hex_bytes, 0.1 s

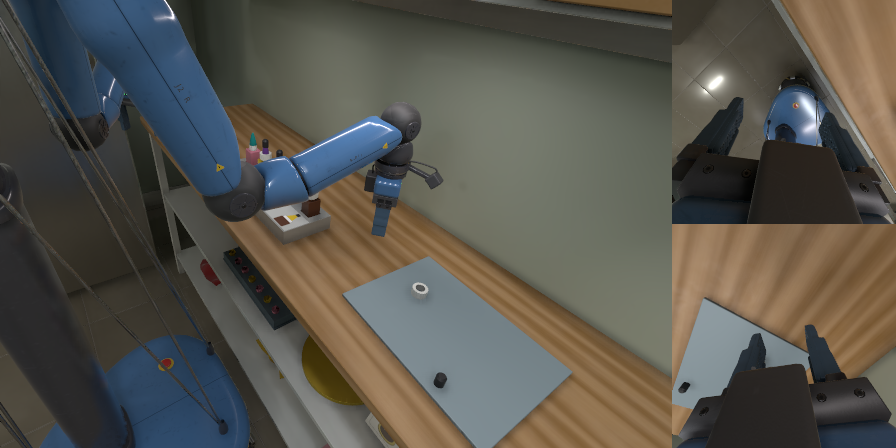R 140 440 644, 1 100 1, 21 -1 98, 50. L -541 439 1041, 0 100 4, 98 1 -19, 94. Base. Camera 555, 6 57 82, 100 -10 0

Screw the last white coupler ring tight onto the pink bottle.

72275686C8098007A677D800800800800800800000800800800
